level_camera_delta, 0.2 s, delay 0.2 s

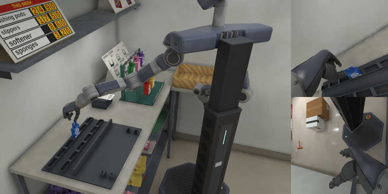R 538 965 1427, 87 43 25, -20 76 -62, 96, tips 15 -12 123, 21 106 124, 4 106 125, -13 107 122, -28 104 102. L -397 794 1092, -11 99 3, 98 11 -19, 6, tips 15 -32 125, 16 -62 126, 6 -44 74, -10 -40 66, -21 -40 59. Base. Camera 944, 1 51 86, 100 -1 0

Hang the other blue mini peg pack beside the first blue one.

R500500500 L497501499500500501501t500500500i500500500m500500500r500500500l500500500 B500500500
